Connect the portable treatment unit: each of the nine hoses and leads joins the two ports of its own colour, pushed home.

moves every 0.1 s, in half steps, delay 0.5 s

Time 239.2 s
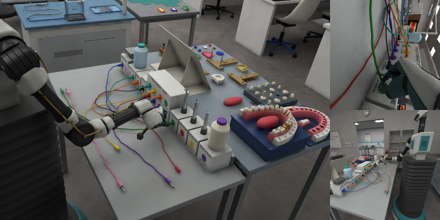C534 R532739578568563537452500588000t517537623i516554625m507545563r490542556l478542551e445698501

R494498497
R495498498t498510497i500490496m500500502r500499502l500499501
Rt498500500i499501499m500498507r500497504l501499503
Rt498494501i498508500m500499505r500498508l501497506
Rt499493501i499509500m499499509r500499507l501498507
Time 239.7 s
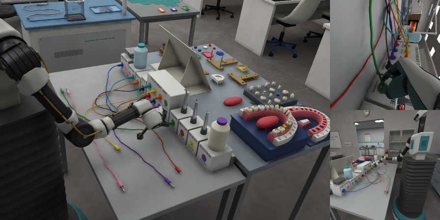C534 R532739578569563537453500588000t518537623i518554625m507545563r490543556l478542551e445698500

R496496500t499493501i499508501
Rt499497500i499503500r500500502
Rt500499500r500500501
R497494499t500497500i500502500r500500501
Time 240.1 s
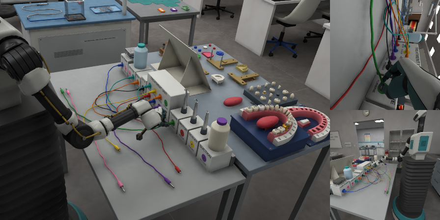C534 R532739577570562537453500588000t516537624i516556625m507543567r490541559l478541553e443699499

R495478496503506501500i500503500
R495462487504514500500
R497454479505524502500
R503454471506532503500
